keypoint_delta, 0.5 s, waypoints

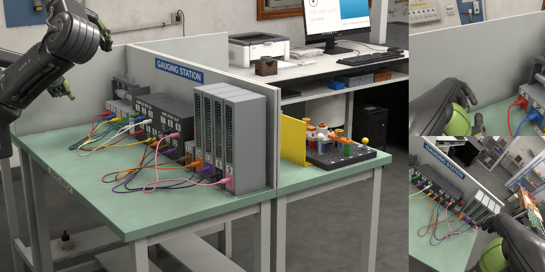R -319 270 1568, 0 100 0, 84 0 54, 96, tips 15 -12 123, 21 106 124, 4 106 125, -13 107 122, -28 104 102. L -515 566 2223, 35 86 37, 51 16 -84, 7, tips 18 -31 107, 18 -63 108, 7 -43 74, -10 -40 65, -21 -39 59. Base. Camera 710, -1 31 95, 100 3 0

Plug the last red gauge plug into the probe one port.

R500500500501500501501500501t500500500 L497495495497500504501501497t500500500i499500500m500500500r500499501l500500500
